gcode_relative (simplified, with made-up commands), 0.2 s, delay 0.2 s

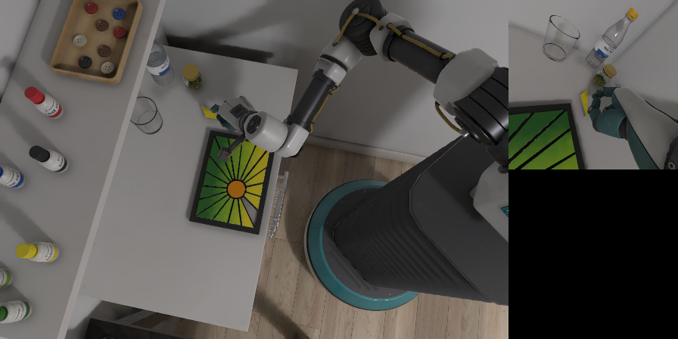R 270 -571 49, 0 -9 -100, -2 -100 9, 0, tips 32 78 95, 29 110 121, 5 40 64, -10 38 59, -22 38 55. Base. Camera 457 -238 1038, -15 -19 -97, -77 64 -1

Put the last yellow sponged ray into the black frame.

G91 G1 X0.0 Y0.0 Z0.0 A0.0 B0.0 C0.0 S12.4
M100 (thumb) -7.0 -45.2 29.2
M100 (index) -8.0 -2.4 2.1
M100 (middle) 0.0 1.4 5.3
M100 (ring) 0.3 -0.3 2.2
